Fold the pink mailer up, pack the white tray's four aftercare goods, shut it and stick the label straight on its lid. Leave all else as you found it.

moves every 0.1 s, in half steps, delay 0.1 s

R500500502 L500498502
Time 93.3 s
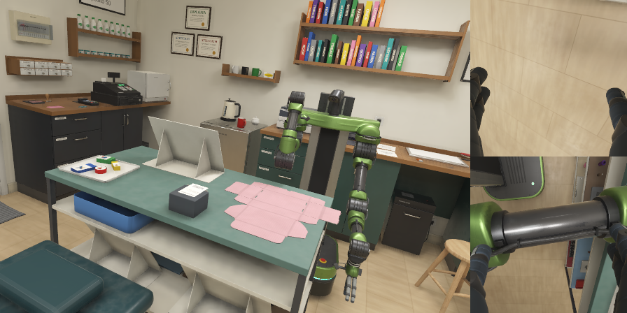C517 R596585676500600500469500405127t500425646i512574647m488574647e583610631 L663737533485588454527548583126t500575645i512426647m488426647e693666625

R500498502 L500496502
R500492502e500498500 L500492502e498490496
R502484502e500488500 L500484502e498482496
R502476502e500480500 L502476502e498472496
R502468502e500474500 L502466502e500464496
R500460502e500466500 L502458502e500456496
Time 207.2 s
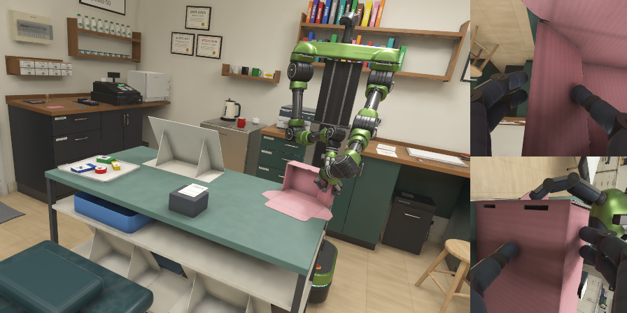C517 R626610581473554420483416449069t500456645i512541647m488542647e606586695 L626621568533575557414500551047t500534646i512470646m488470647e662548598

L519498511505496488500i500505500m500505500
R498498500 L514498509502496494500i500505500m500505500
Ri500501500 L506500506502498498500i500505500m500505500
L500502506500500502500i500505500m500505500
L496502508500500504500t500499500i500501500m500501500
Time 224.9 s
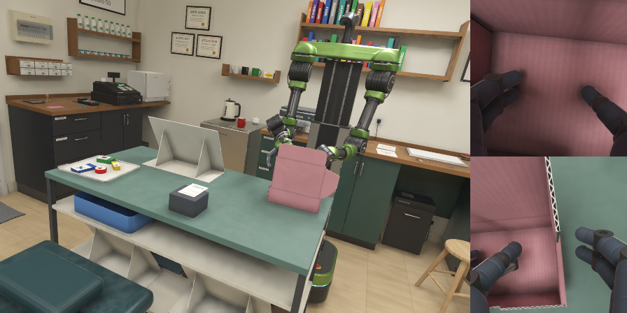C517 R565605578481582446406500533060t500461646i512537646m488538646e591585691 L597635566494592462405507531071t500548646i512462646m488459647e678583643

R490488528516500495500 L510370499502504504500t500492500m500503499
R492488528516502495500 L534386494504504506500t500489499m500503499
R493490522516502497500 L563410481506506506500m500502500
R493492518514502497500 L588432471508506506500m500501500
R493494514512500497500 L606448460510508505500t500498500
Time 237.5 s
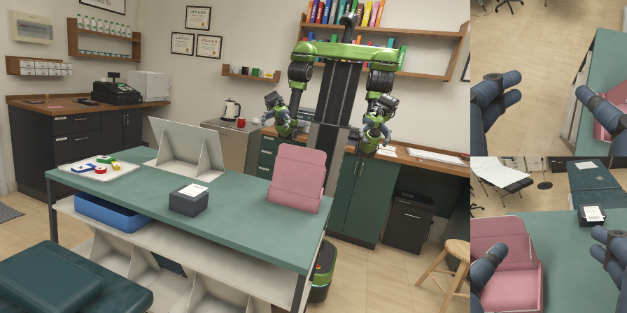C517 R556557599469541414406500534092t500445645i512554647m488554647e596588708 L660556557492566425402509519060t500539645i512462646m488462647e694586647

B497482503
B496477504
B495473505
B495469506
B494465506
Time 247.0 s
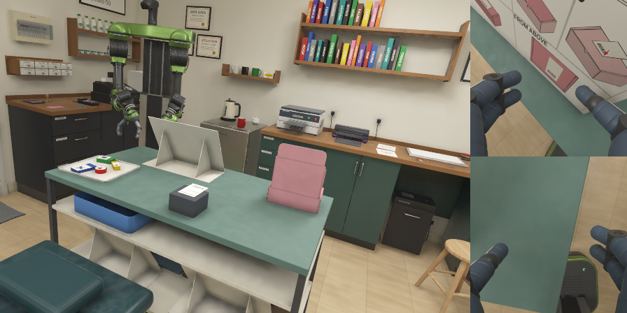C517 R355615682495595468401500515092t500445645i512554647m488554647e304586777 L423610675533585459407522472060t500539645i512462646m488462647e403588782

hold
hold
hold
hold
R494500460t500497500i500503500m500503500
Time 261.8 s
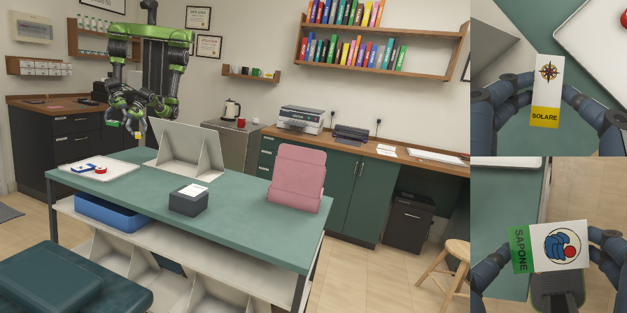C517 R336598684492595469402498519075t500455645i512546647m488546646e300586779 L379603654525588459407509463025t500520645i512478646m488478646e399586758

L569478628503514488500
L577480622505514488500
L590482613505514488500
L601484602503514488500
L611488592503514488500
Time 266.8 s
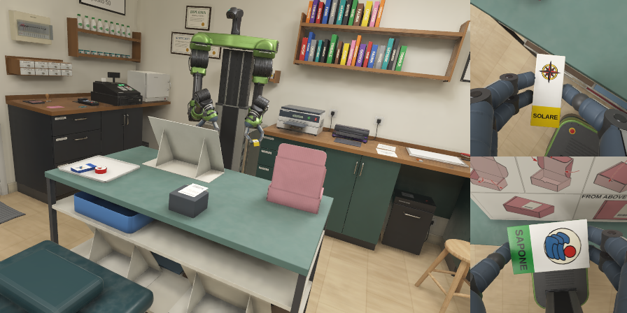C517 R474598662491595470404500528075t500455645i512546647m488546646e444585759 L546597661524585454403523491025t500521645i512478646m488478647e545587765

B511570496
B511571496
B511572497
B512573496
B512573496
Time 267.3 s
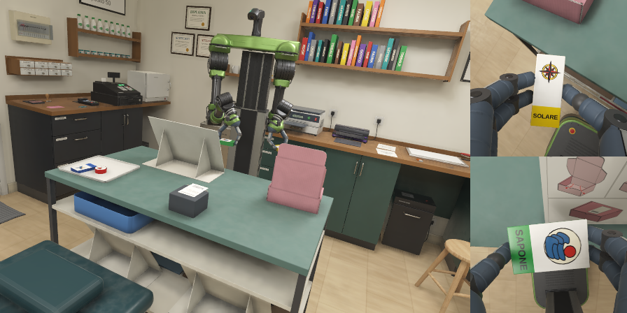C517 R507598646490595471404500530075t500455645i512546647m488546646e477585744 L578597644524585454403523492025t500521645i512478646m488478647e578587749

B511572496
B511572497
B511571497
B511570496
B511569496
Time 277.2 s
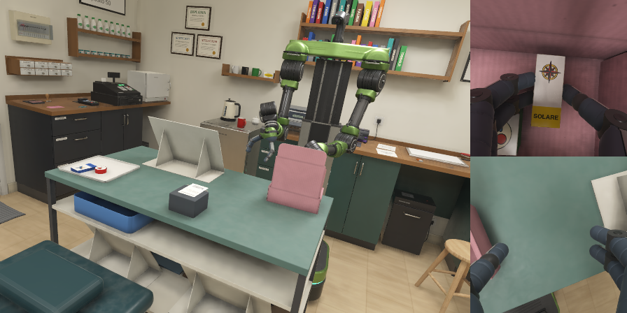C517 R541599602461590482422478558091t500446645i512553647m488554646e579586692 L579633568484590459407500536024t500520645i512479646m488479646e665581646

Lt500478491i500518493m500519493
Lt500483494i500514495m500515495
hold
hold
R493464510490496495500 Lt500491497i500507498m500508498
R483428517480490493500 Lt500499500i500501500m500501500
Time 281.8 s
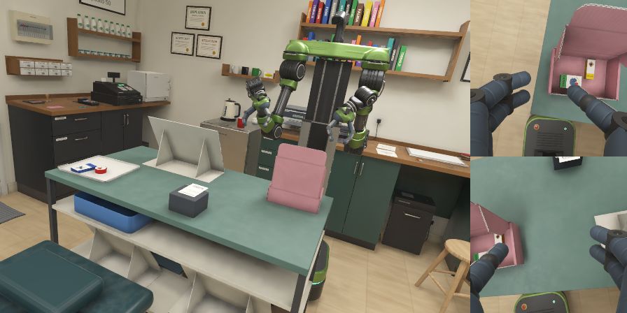C517 R534562610480581445411508545091t500446645i512553647m488554646e568584689 L626562572484589457406499533040t500529645i512472646m488472646e675580639

hold
B500499500
B500497500
B500493500
B500489500
B499484500
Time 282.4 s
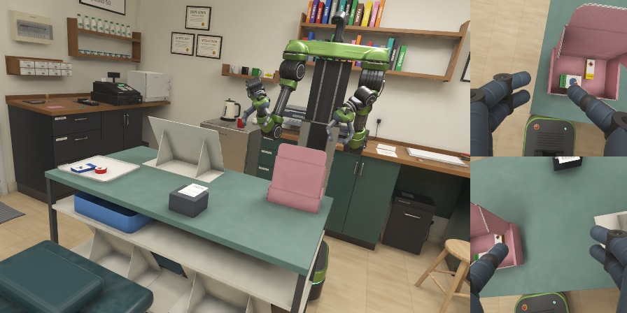C517 R533562610480581445411508545091t500446645i512553647m488554646e567584690 L625562572484589457406498533040t500529645i512472646m488472646e674580639

B499481500
B499477500
B499474500
B499470500
B499466501
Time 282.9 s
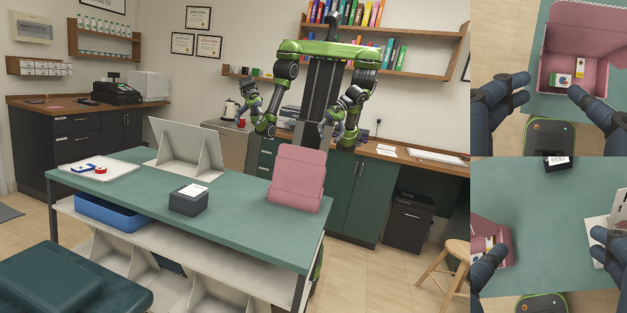C517 R523562614480581445411508545091t500446645i512553647m488554646e557584694 L615562576484589457406499533040t500529645i512472646m488472646e664580643

B499462501
B498459500
B498457500
B498453500
B499450500
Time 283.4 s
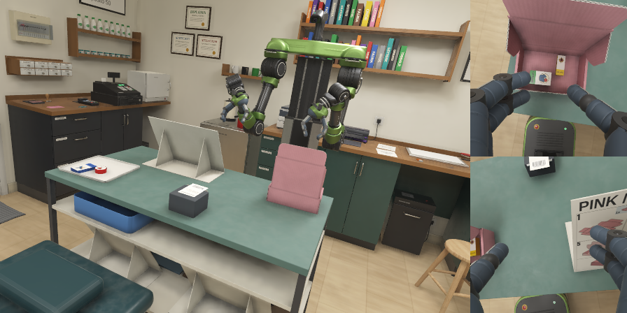C517 R504562621480581445411508545091t500446645i512553647m488554646e538584701 L597562584484589457406499533040t500529645i512472646m488472646e646580650

B498447500
B498445501
B498442501
B498440500
B498437500
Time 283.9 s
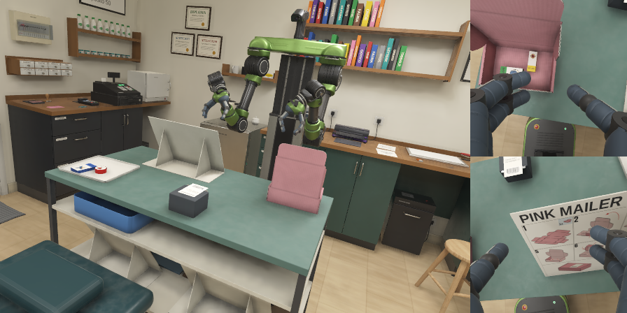C517 R479562631480581445411508544091t500446645i512553647m488554646e512584711 L571562594484589457405499533040t500529645i512472646m488472646e620580661

B498435500
L500498502 B498433501
B497432500
B497431500
B497430500
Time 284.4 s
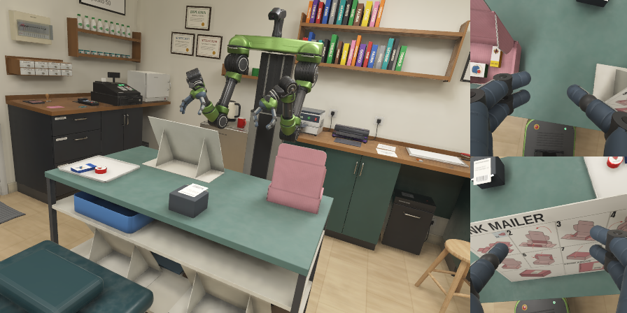C517 R447562644480581445411508544091t500446645i512553647m488554646e480584723 L539562606484589457405499532040t500529645i512472646m488472646e588580673

B498428501
B498427501
B497426501
B497426500
B497426500
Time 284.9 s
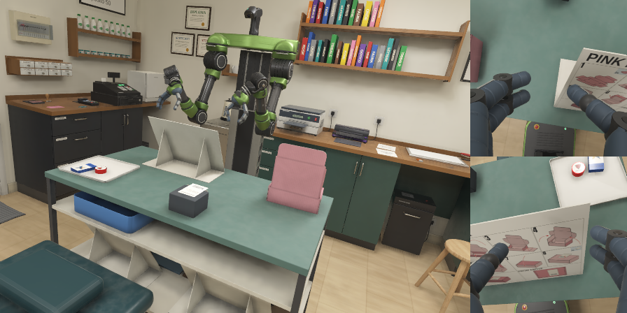C517 R412562657480581445411508544091t500446645i512553647m488554646e445584737 L505562620484589457405499532040t500529645i512472646m488472646e553580687

B498426500
B497426501
B498427501
B497427501
R502498502 B498428500
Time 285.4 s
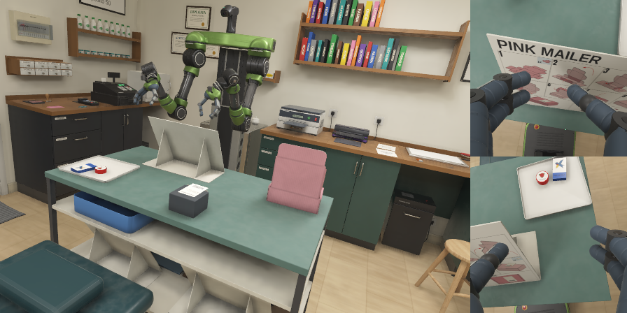C517 R376562671480581445411508544091t500446645i512553647m488554646e409584751 L469562634484589457405499532040t500529645i512472646m488472646e517580701

B497429500
B498430500
B497431501
B498433501
B497435500
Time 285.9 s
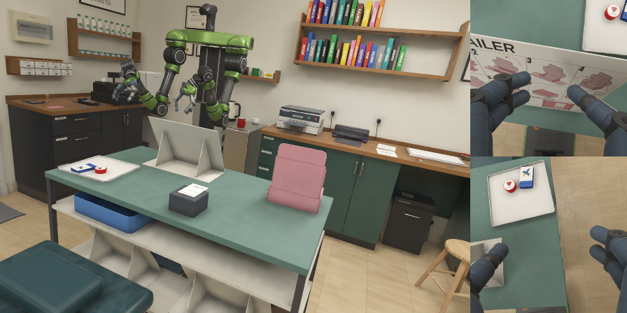C517 R341562684480581445411508544091t500446645i512553647m488554646e375584764 L434562647484589457405499532040t500529645i512472646m488472646e482580714

B498437500
B498439500
B498442501
B498444501
B498447500
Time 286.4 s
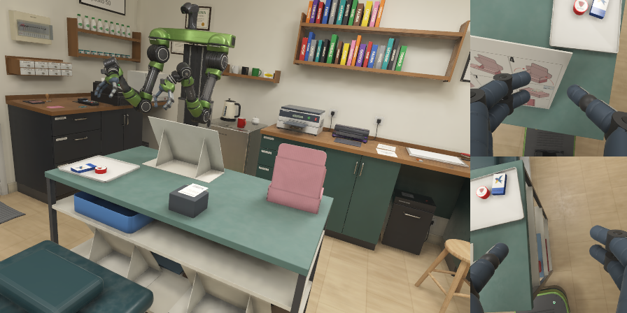C517 R311562696481581445410508544091t500446645i512553647m488554646e344584776 L404562659485589457405499532040t500529645i512472646m488472646e452580726

B498450500
B498453500
B499455500
B499458500
B499462501
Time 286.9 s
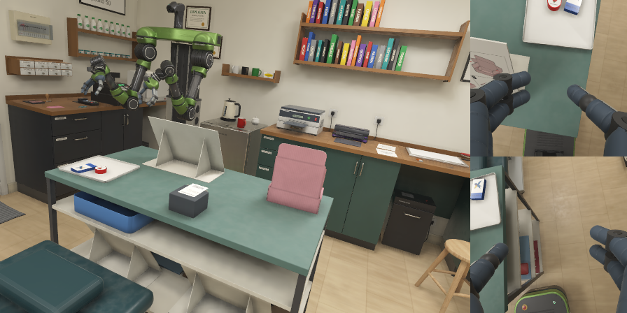C517 R287562705481581445410508544091t500446645i512553647m488554646e320584785 L380562669484589457405499532040t500529645i512472646m488472646e428580736

B498466501
B499469500
B499473500
B499477500
B499480500
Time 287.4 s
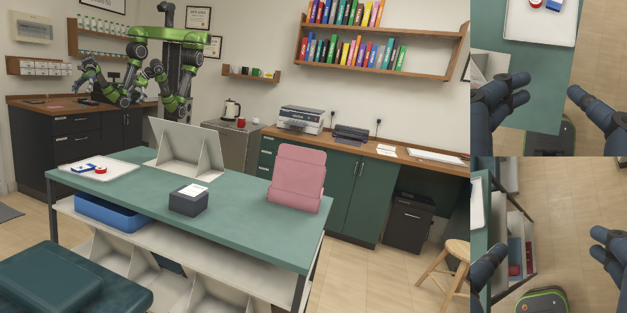C517 R270562711481581445410508544091t500446645i512553647m488554646e304584791 L363562675485589457405499532040t500529645i512472646m488472646e411580742

B499484500
B500488500
B500492500
hold
B503496506
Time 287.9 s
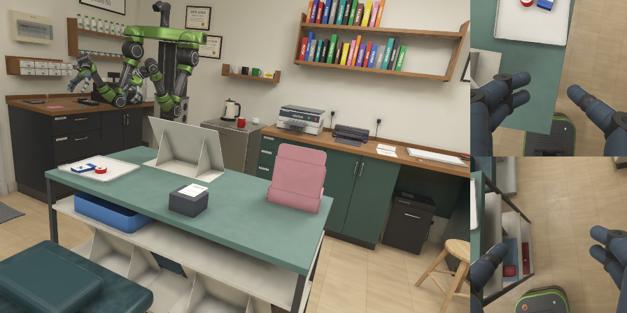C517 R263562714481581445410508544091t500446645i512553647m488554646e296584794 L356562678485589457405499532040t500529645i512472646m488472646e404580745

B511490519
B522480537
B532472552
B538467562
B540466564
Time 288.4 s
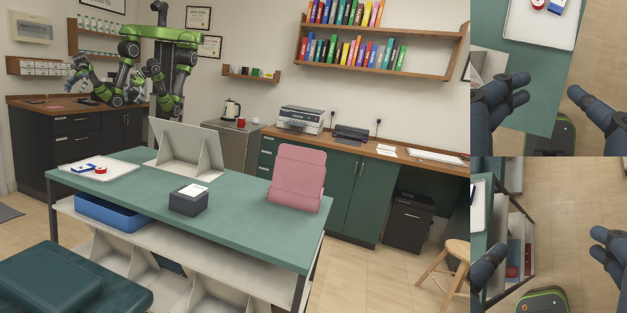C517 R265561700485581443407508535091t500446645i512553647m488554646e289584781 L361562672488589456403498523040t500529645i512472646m488472646e401580742

B537469559
B530475548
B519484533
hold
hold
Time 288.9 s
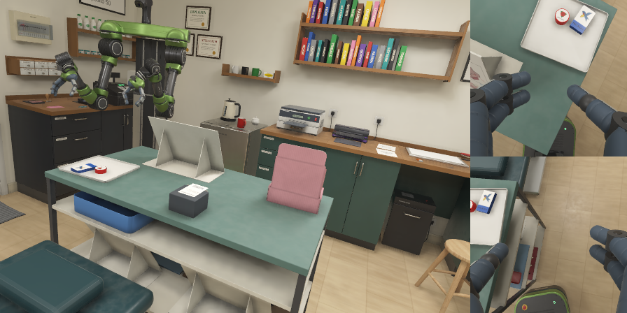C517 R268563667497581442402508517091t500446645i512553647m488554646e279584754 L368563658497589455400499504040t500529645i512472646m488472646e396580737

hold
hold
hold
hold
hold
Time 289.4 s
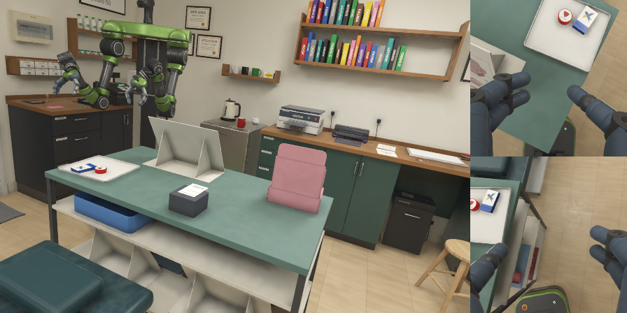C517 R270562668497581441402508516091t500446645i512553647m488554646e279584754 L370562660497589454400499503040t500529645i512472646m488472646e396580737

hold
hold
hold
hold
hold
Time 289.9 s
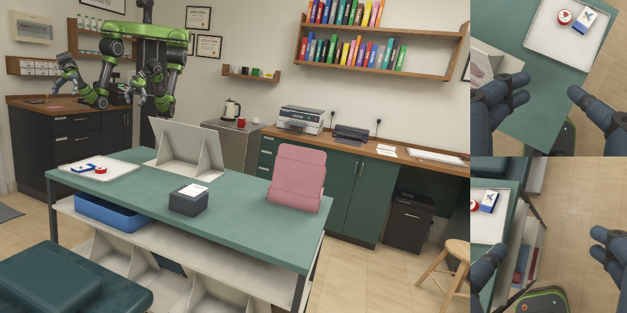C517 R270562668497581441402508516091t500446645i512553647m488554646e279584754 L369562659497589454400499503040t500529645i512472646m488472646e396580737

hold
R500500502 L500500502
R502506504e500508500 L502506504e500508500
R502520504e500522500 L502520504e500522500
R502536504e500538498 L502538504e500538498
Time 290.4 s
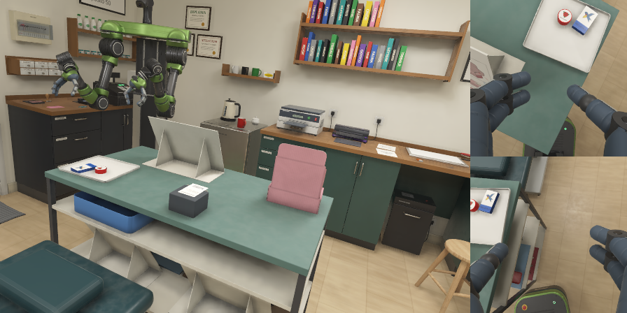C517 R270563667497581442402508516091t500446645i512553647m488554646e279584754 L369562659497589455400499503040t500529645i512472646m488472646e396580737

R502552502e502550502 L502554502e500550502
R500564500e504556506 L500564500e502556506
R500562500e504556506 L500562500e502556504
R502558502e502554502 L502556502e500554502
R502552504e500554500 L502552504e500554500
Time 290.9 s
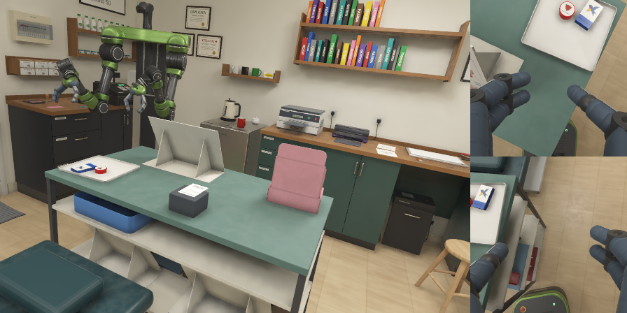C517 R270573667497581442402508516091t500446645i512553647m488554646e279593755 L369573659497589455400499503040t500529645i512472646m488472646e396590738

R502552504e500554498 L502552504e500554498
R502554502e500556498 L502554502e500556500
R500556502e500556500 L500556502e500556498
R500554502e500556498 L500554502e500556498
R500552502e498556498 L500552502e500554498
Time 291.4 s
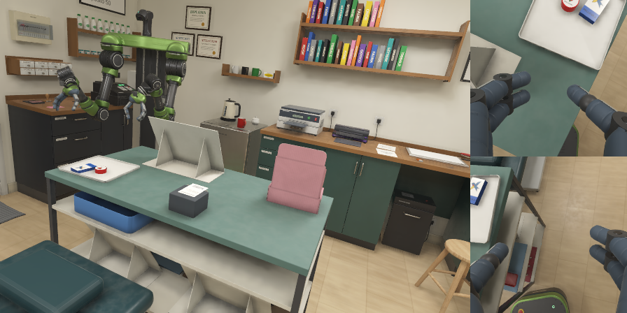C517 R270584668497581441402508516091t500446645i512553647m488554646e280605755 L369584659497589455400499503040t500529645i512472646m488472646e396601738

R502550502e498554496 L502552502e500554496
R502544502e496552492 L502546502e498552492
R502534502e495544490 L502534502e499542488
hold
hold
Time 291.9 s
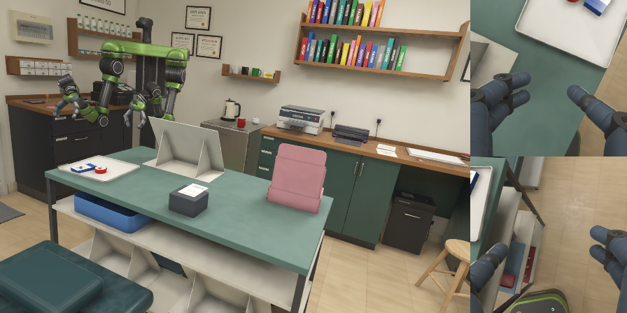C517 R270595668497581442402508516091t500446645i512553647m488554646e279616754 L369595659497589455400499503040t500529645i512472646m488472646e396612738

hold
hold
L490512463502484500500t500506500i500493500m500493500
L480522421506470502500t500515500i500485500m500485500
L470532386508456502500t500516500i500484500m500484500
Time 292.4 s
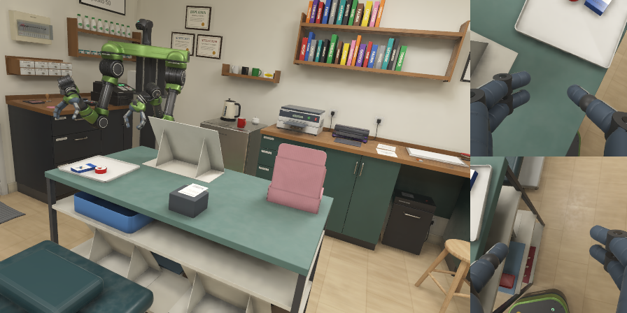C517 R270595668497581441402508516091t500446645i512553647m488554646e279617754 L369596658498589455400499502043t500531645i512471646m488471646e396613737

L469534376508452502500
L467534374508450502500
L469534376506452502500
L469534376506452502500
L469534376506452502500
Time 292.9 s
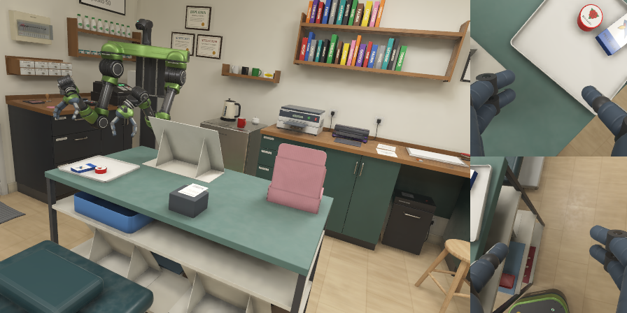C517 R270596667497581442402508516091t500446645i512553647m488554646e279617754 L363603634510592463405498470074t500546645i512455646m488455646e390606725

L469534376506450502500
L469534376504450502500
L471532380504452502500
L470530384504454504500
L474528394504456504500
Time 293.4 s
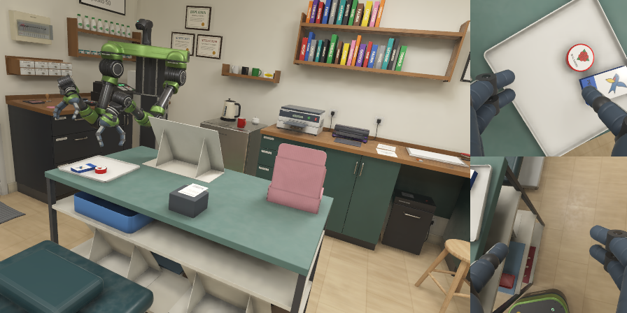C517 R270596667497581442402508516091t500446645i512553647m488554646e279617754 L357610608520594473421500439074t500546645i512455646m488455646e382593710

L477526407502460504500
L485516437500472502500
hold
hold
hold
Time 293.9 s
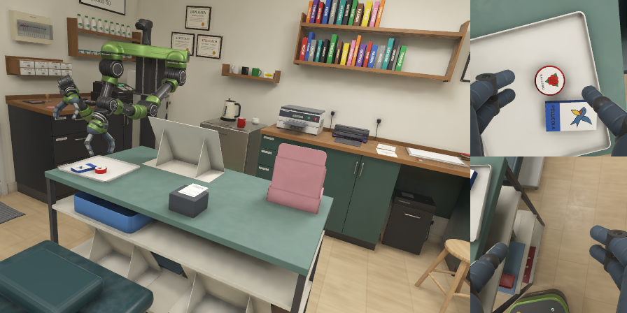C517 R270596667497581442402508516091t500446645i512553647m488554646e279617754 L353615591525595482438501422074t500546645i512455646m488455646e377575697

hold
L502500502
L500524502
L500566502
L498594504
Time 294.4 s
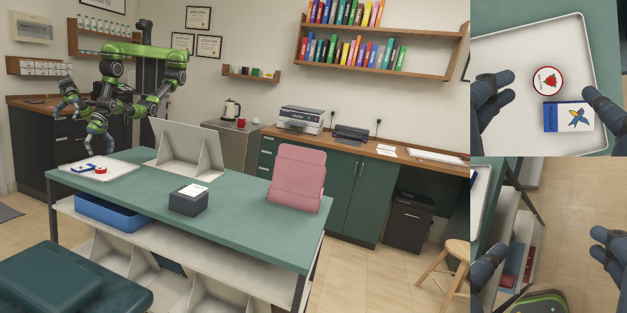C517 R270596668497581441402508516091t500446645i512553647m488554646e279617754 L353616591524595481438500421074t500546645i512455646m488455646e377575697

L500592504
L500578504
L502566504
L502552504
L502532504
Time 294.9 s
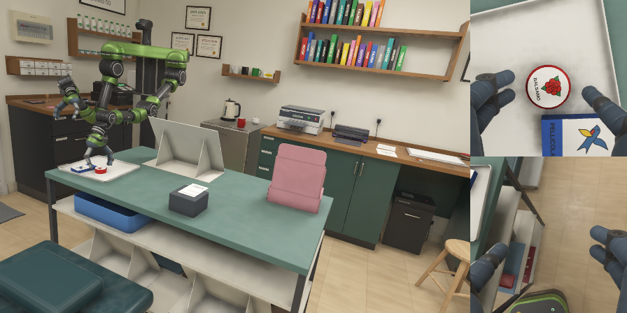C517 R270596668497581441402508516091t500446645i512553647m488554646e279617754 L352633591525595481438500421074t500546645i512455646m488455646e376577698

hold
hold
hold
Lt500495500i500505500m500505500
Lm500506500
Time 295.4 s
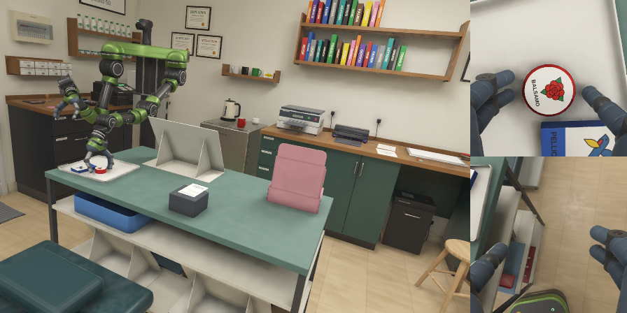C517 R270595668497581441402508516091t500446645i512553647m488554646e279617754 L352637591525595481438500421074t500546645i512455646m488455646e376576698

Lt500495500i500505500
Lt500495501i500505501m500506501
Lt500495500i500505500m500506501
Lt500495500i500505500
Lt500495500i500505500
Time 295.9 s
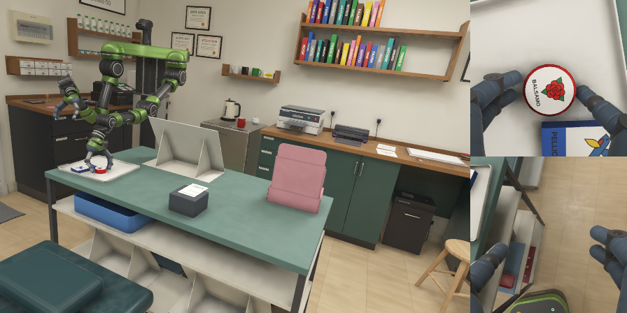C517 R270595668497581441402508516091t500446645i512553647m488554646e279617754 L352637591525595481438501421061t500538646i512463647m488457646e376576698

Lt500495500i500505500
Lt500495500i500505500m500505500
Lt500501500i500500501
Lt500497499i500503499m500503500
Lt500490498i500508498m500507500
Lt500484496i500512497m500511499
Li500513497m500513499
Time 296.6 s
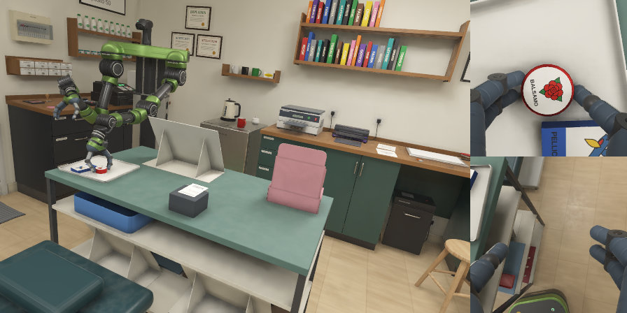C517 R270595668497581441402508516091t500446645i512553647m488554646e279617754 L352637591525595481438501421053t500533645i512466647m488459646e376576698

Lt500486497i500517497
Li500520496m500507500
Lm500506500
hold
hold
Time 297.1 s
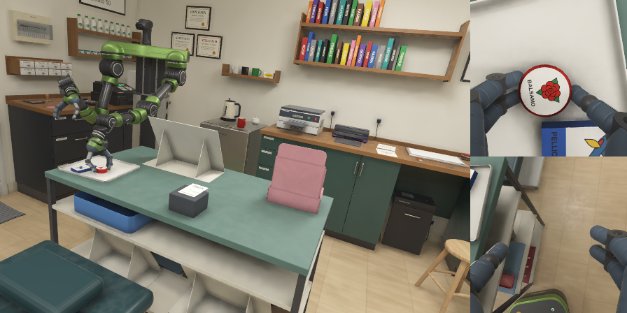C517 R270595668497581441402508516091t500446645i512553647m488554646e279617754 L352637591525595481438501421048t500530645i512465646m488465646e376576698

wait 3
R528506467504504500500t500506500i500495500m500494500 L502458502
R556514433508508498500 L504414502
R579522404512512499500t500506500i500495500m500494500 L510376505496502498500
R586524399512514499500t500505500i500495500m500495500 L519368513494506494500
R588524397512514499500t500507500i500495500m500494500 L533370524489510489500
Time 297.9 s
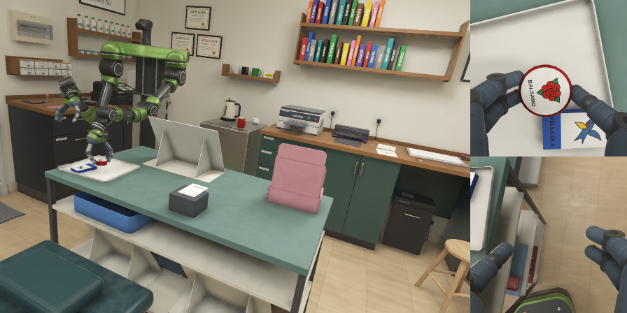C517 R279599655495584447403508522078t500453645i512547647m488547646e282615746 L353621591525595479437500422047t500530645i512466646m488466646e377578699

R590524397512514499500t500502500i500497500m500498500 L546374533483514483500
R590524397512514499500 L560382543477518479500
R590524397510516499500 L567388548475520475500
R590524397510516499500 L575396554473520473500
R590524397510516499500 L577400556473520473500
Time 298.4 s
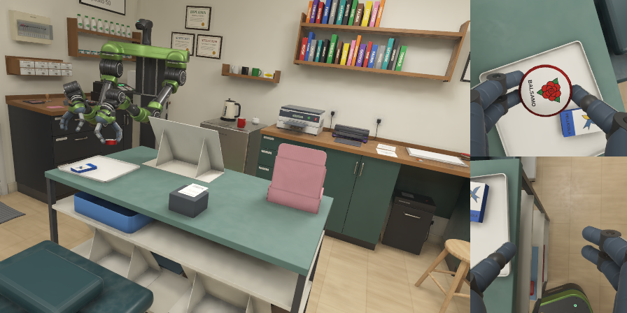C517 R295604636491589455405506532073t500455645i512545647m488544646e287610735 L363600598533587464429498430047t500530645i512466646m488466646e380587705

R590524397512514499500 L581404561471522472500
R592524397512514501500 L581406565471522472500
R592524397510514501500 L582408569471522472500
R592524399510516501500 L582412573473520473500
R590524401510516499500 L584418577473520473500
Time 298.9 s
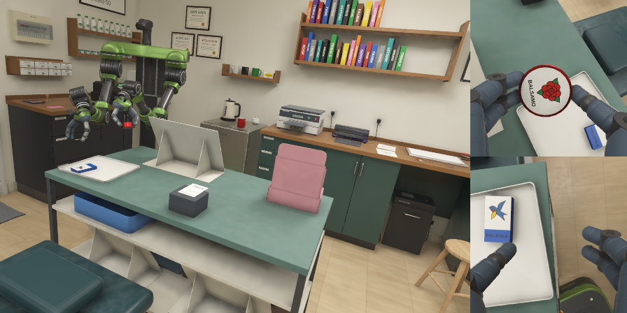C517 R313609614487592464409503542073t500455645i512545647m488544646e296600719 L379580610541571442419499442047t500530645i512466646m488466646e386598714

R589524403510516499500 L582424583473518473500
R585522407508516498500 L583430587473518475500
R579520418508514498500 L583438593475516475500
R553512445 L585446597477516477500
L581456597477516477500
